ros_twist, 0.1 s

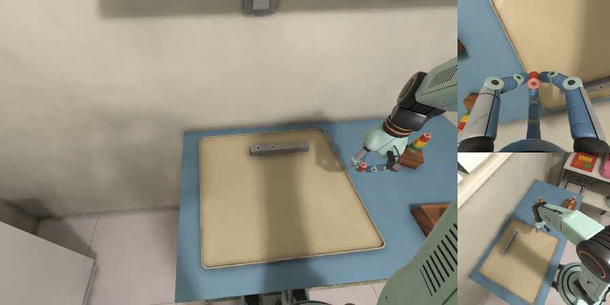R 354 -237 961, 0 1 -100, 78 63 1, 19, tips 0 -17 146, 16 9 146, -15 8 146. Base. Camera 50 202 1469, 61 -7 -79, -11 -99 0

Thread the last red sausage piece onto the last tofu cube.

twist: {linear: {x: -0.127, y: -0.197, z: 0.044}, angular: {x: -0.04, y: 0.02, z: 0.20}}
gripper: {position: 0.004}
thumb: {thumb_x: 0.000, thumb_y: 0.000, thumb_z: 0.000}
index: {index_x: 0.000, index_y: 0.000, index_z: 0.000}
middle: {middle_x: 0.000, middle_y: 0.000, middle_z: 0.000}
cmd_vel: {linear: {x: 0.000, y: 0.000}, angular: {z: 0.00}}
